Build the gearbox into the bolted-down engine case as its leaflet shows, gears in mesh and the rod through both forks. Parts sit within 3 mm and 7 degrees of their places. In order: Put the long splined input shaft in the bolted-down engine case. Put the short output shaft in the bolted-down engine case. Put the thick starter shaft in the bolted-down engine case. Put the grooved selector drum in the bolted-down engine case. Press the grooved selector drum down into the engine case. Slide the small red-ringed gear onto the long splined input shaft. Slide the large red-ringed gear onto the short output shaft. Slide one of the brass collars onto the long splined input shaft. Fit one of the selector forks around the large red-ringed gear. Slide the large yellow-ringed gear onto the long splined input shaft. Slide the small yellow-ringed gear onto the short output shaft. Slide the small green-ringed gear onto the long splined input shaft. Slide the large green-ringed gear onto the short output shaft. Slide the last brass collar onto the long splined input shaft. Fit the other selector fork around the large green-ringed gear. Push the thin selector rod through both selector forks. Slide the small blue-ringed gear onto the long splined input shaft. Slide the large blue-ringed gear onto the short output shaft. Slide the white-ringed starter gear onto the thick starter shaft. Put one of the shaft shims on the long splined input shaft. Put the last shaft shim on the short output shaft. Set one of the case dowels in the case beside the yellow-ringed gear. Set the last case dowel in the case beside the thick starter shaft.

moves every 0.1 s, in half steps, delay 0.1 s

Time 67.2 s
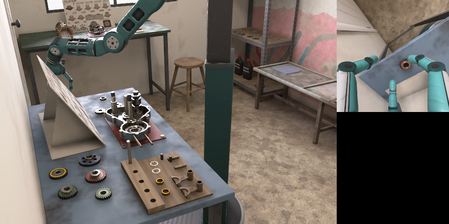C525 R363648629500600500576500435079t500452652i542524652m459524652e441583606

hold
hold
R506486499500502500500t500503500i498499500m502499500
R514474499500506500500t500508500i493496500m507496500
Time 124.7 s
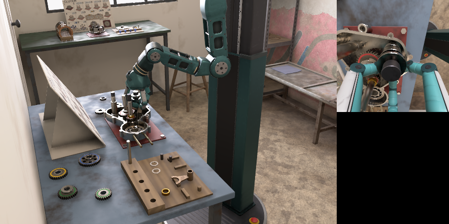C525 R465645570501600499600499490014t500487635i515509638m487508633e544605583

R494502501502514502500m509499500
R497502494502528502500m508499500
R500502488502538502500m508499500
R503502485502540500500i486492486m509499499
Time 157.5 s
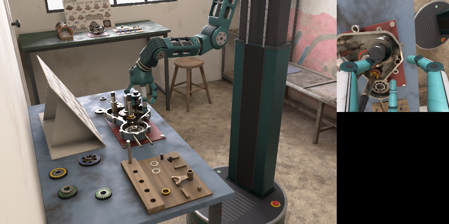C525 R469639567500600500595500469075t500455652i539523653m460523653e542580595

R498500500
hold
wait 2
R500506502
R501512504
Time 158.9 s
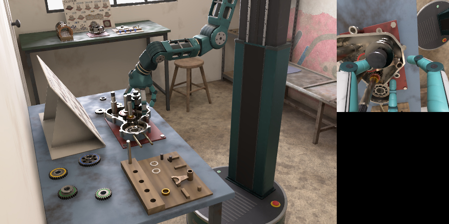C525 R468643567500600500595500469074t500455652i539523653m460523653e541579595

R498504500
hold
hold
Rt500499501
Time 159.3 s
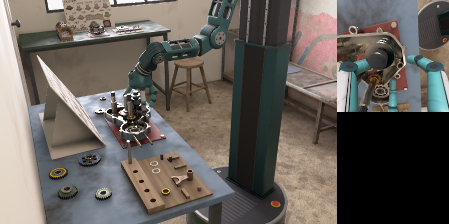C525 R468643567500600500595501469074t500455652i539523653m460523653e541579595

hold
Rt500498501
Rt500498500
hold
R498504500
hold
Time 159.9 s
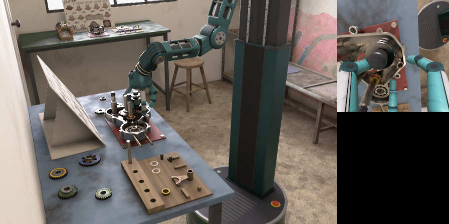C525 R468643567499600500595501469075t500455653i539523653m460523653e541579595

R496504499
R496504499500500498500
hold
hold
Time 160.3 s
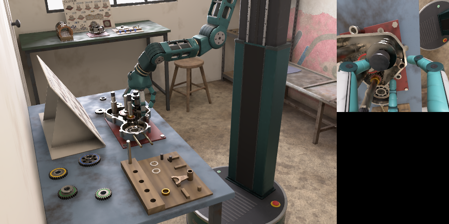C525 R467644567500600500595500469075t500454653i539523653m460523653e540579595

hold
Rt500501500
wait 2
R500494500t500502500
R500488500
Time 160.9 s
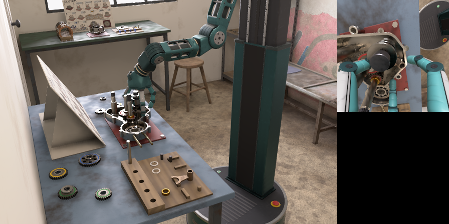C525 R467644567500600500595500469075t500453653i539523653m460523653e540579595

R500484500
R500486498
R500490498
hold
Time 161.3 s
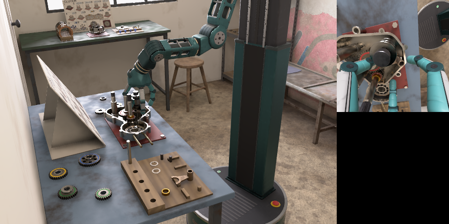C525 R467641567500600500595500469074t500455653i539523653m460523653e540579595

hold
hold
R508498499t500506500i495497500m505497500
R516494497500498500500t500511500i490494500m510494500
R522494498500490502500t500512500i489494500m511494500
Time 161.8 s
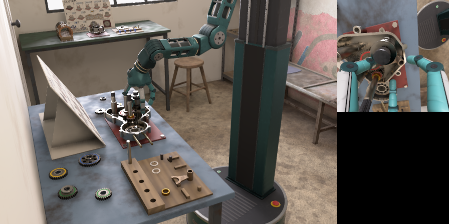C525 R467641567500600500595500469072t500456653i538522653m461523653e541579595

R521494502501482506500t500513500i489494500m511494500
R517496505500474508500t500513500i489494500m511494500
R512498508500468510500t500502499i497498499m503498499
R506500511500466512500t500508497i489493496m511493496
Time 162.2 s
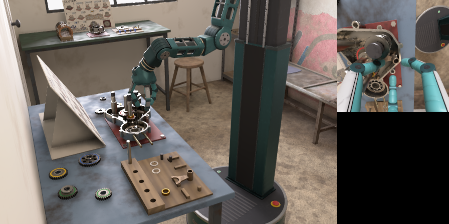C525 R471639567497600500598503480041t500473653i525515653m474515653e547581598

R506500509502466512500t500503500i496498500m504498500
R506498509502466510500t500505499i494497498m506497498
R506498509500468510500t500510496i488493494m512493494
R505500507500474508500t500501500i499500500m501500500
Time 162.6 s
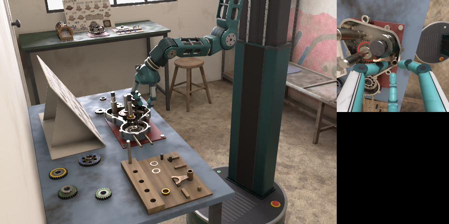C525 R472639569489599499599511504027t500478652i518511651m481511651e553583603

R503500506501482506500t500504499i494497498m506497498
Rt500494503i507504504m493504504
hold
hold
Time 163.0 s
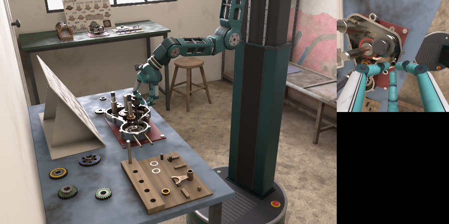C525 R473639570485599498597515518015t500483650i513507649m487508649e557583605

R502506500t500496501i505503502m495503502
R502510500498498500500m497502501
R500510500
R500508500500500500500i501501500
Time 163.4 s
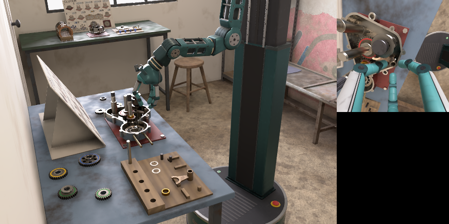C525 R473640570485599497597516518031t500476653i520512653m479512653e557583605

R498506500
hold
R500500500
hold
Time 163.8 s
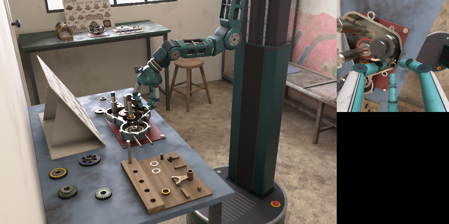C525 R473641570485599497597516518033t500475653i521512653m479512653e557583605

hold
hold
R498506498502500498500
R498512498501502494500
R498512498
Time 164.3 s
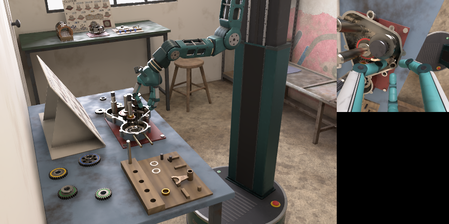C525 R473642570486599498597514518033t500475653i521512653m479512653e557583605

R498510498
R498508498
R498506500
R500504500
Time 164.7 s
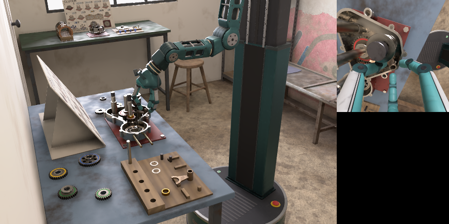C525 R472644569487599498598513518033t500475653i521512653m479512653e555583604

hold
hold
R500502500
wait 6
R500504498t500506500i496498500m505497500
hold
Rt500506500m505497500
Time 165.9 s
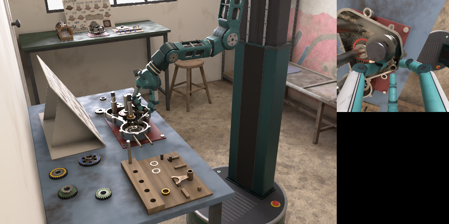C525 R472644570487599498598513518031t500477653i521512652m479512653e555583604

R498504498500500498500t500506500i496498500m505497500
R498504498t500505500i496498500m505497500
Rt500501499i496498500m501499499
Rt500500499i496498500
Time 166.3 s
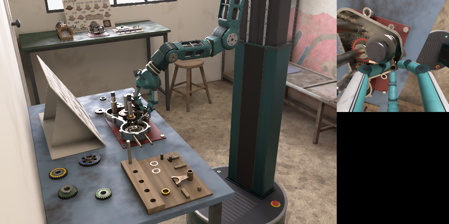C525 R472644569488599498598512518020t500484653i517510652m484509654e555583604

hold
Ri497498500
Ri496498500
Rt500504498i495497498m506496497
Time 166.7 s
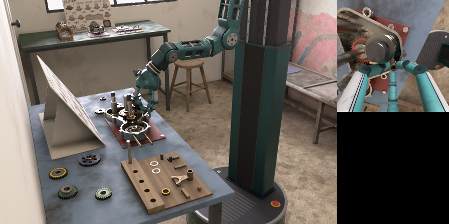C525 R472644570488599498598512518018t500484652i514508652m484509652e555583604

Rt500505498i495497497m507496497
Rt500506498
hold
Ri496497498
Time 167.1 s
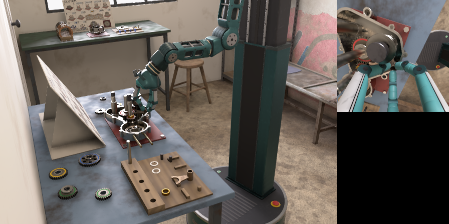C525 R472644569488599498598512518012t500485652i512507651m488507651e555583604

Rm503498499
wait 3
R502500500
R502498500
R502496502
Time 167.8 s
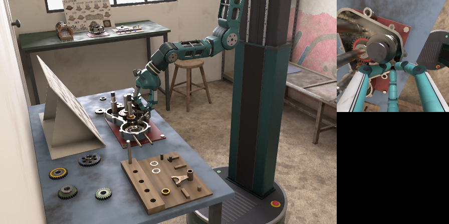C525 R472644569488599498598512518010t500486652i511506651m489507651e555583604

R502492502t500506497i498497499m503498499
R502490502t500507497i497496499m504497498
R502492500i494496497m507496496
R500496500t500504499i494496497m507496497
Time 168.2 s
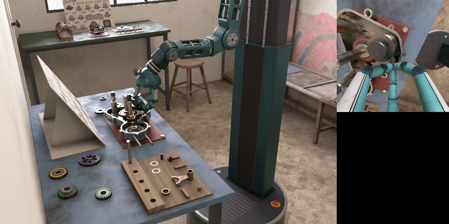C525 R473643570488599498598512518002t500491649i508505650m492505650e555583604

Rt500504499i494496497m506496497
Rt500499503i501501503m498501503
Rt500500503m499501503
Rt500501502i499500502
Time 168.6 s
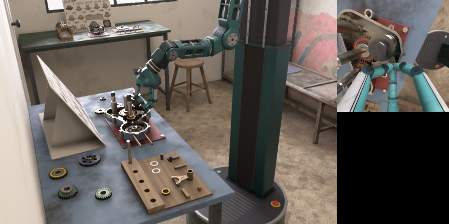C525 R473642570488599498598512518002t500491652i508505651m492505651e555583604

Rt500504500i497498501m503499501
Ri496498500m504498500
Ri496498500m505497500
R500498500t500494499i505503499m496502499
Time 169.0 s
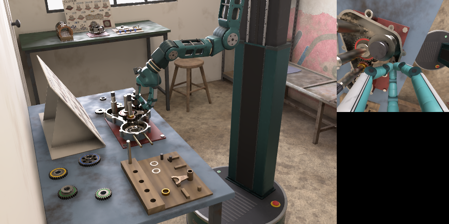C525 R473642570488599498598512518000t500492653i507504653m492505653e555583604

R502490500t500488499i511506498m491505499
R506484499t500485500i515509499m486508499
R511482496499502496500t500487500m487507500
R520484490500506492500
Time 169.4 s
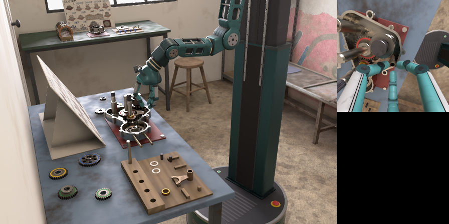C525 R473640570488599498598512517024t500479653i518510652m483510652e556583604

R525484481502508487500
R526486479503508485500
R523490481502506487500
R518494486500506492500
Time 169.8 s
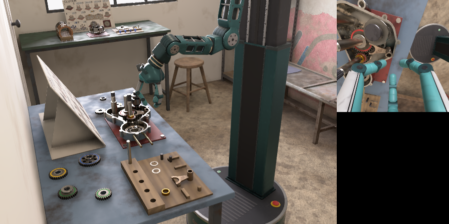C525 R478637567496600499599505513036t500474653i523513652m477513652e555583603

R511496492
R504496497502502498500
hold
R500500500500500498500
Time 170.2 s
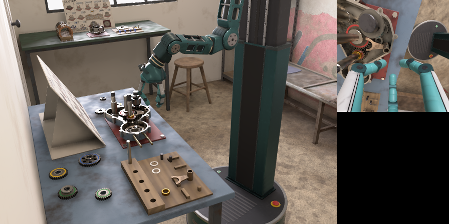C525 R481636565499600500600500510036t500474652i523513652m477513652e554583602

hold
hold
hold
R498500500502514502500t500501500i499499500m501499500
R494500501504528501500t500505498i494497498m506497498
